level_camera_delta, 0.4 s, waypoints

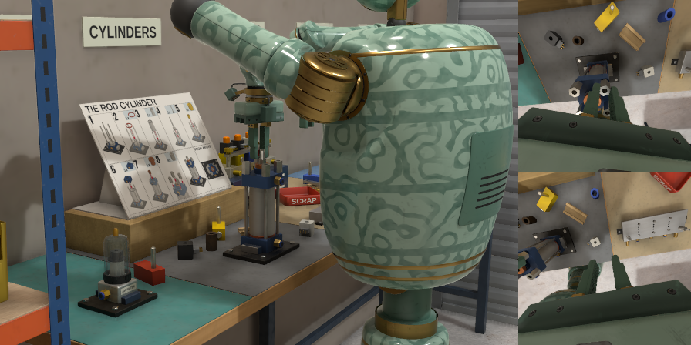R 122 225 1778, 1 100 -1, 50 0 87, 25. L 1 276 1617, 0 100 0, 79 0 62, 17. Base. Camera 506, 0 20 98, 100 0 0

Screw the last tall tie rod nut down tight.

R500500500 L500501500500603500490 B500500500
